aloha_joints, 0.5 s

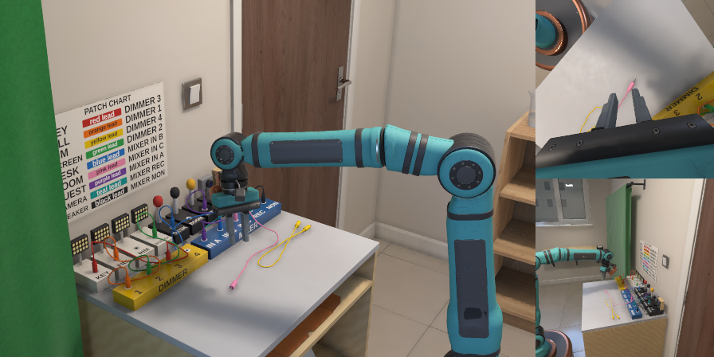R joints -41 4 95 9 89 47, 497 423 150, -21 3 -98, 12 99 0, 26. Camera -710 1126 949, 76 -50 -41, -54 -84 2
[-0.712, 0.069, 1.655, 0.158, 1.557, 0.820, 0.23]

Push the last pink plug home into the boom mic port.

[-0.635, 0.093, 1.720, 0.364, 1.505, 1.086, 0.23]
